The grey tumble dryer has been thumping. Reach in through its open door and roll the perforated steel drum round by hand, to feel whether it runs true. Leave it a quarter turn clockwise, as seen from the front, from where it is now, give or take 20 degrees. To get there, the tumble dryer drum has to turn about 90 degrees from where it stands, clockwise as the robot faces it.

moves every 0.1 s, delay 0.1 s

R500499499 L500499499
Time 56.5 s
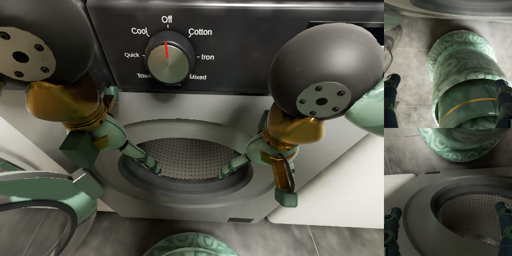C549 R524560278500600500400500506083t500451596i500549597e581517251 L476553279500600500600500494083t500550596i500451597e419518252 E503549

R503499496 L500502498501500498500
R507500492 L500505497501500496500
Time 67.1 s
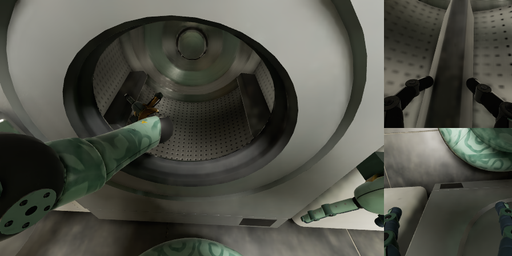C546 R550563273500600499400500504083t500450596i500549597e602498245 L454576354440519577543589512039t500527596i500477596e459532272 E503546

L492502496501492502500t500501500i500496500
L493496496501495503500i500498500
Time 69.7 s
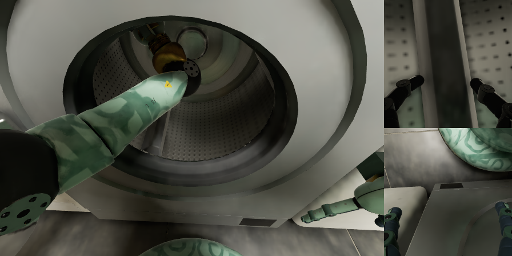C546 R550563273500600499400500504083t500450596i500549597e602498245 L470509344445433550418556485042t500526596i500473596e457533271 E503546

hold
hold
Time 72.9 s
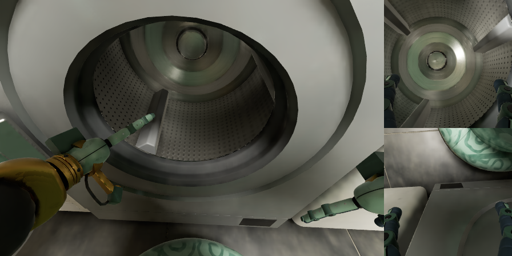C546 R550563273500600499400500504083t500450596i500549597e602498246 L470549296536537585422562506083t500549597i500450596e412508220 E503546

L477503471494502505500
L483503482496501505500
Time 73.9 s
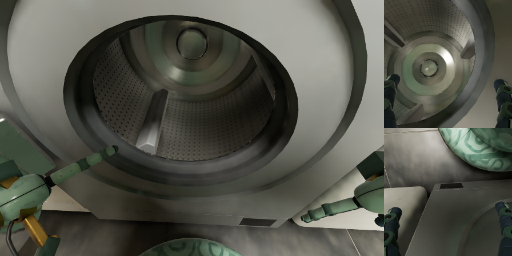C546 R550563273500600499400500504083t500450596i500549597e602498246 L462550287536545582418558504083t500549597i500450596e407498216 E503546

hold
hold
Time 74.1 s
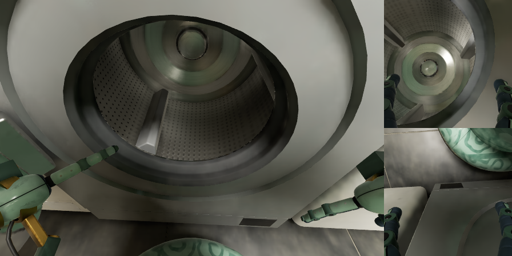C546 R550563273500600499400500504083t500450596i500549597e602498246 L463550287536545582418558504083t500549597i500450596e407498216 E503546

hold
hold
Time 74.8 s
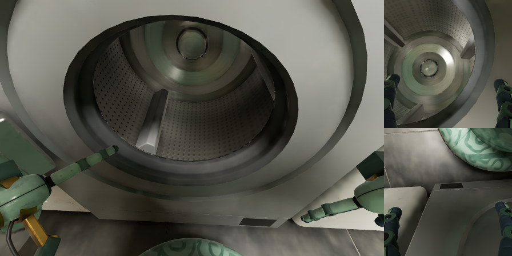C546 R550563273500600499400500504083t500450596i500549597e602498246 L463550287536545582418558504083t500549597i500450596e407498216 E503546

done
